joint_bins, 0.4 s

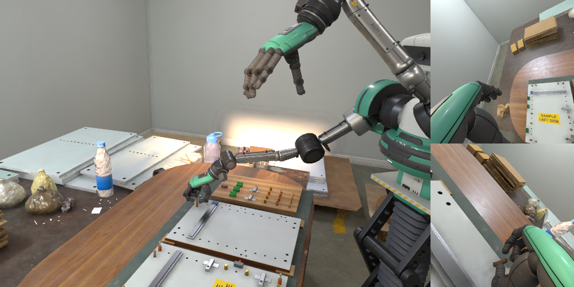R joints 42 21 -16 49 13 -47 17, 666 -362 227, 9 -4 -100, 96 -25 10, 9, tips 18 30 106, 18 64 108, 6 44 73, -10 41 62, -22 40 57. L joints 108 14 -49 50 52 -103 25, 598 142 768, 0 0 -100, -100 0 0, 96, tips 15 12 123, 21 -106 124, 4 -106 125, -13 -107 122, -28 -104 102. Torso joints 408. Base. Camera 883 765 884, -23 -91 -33, -97 24 2

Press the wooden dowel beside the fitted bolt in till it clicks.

127 131 130 141 131 113 127 24 128 128 128 128 128 128 128 128 129 128 128 129 128 128 129 128 128 128 128 128 128 128 255 128 128 128 128 128 128 128 128 128 128 128 128 128 128 128 128 128 128 128
